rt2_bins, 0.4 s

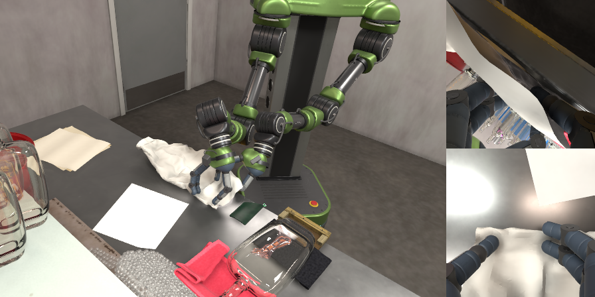R 649 -495 780, 30 -32 -90, -60 -80 8, 48, tips 0 -33 146, 12 32 146, -12 31 146. L 599 -442 784, 27 -84 -46, 61 52 -59, 20, tips 0 19 146, 12 -18 147, -12 -18 147. Camera 1350 -570 1403, -83 13 -55, 11 99 7

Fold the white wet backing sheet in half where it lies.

0 125 130 128 128 128 128 157 128 128 128 128 128 128 128 129 128 124 133 135 124 141 135 202 128 128 128 128 128 128 128 128 128
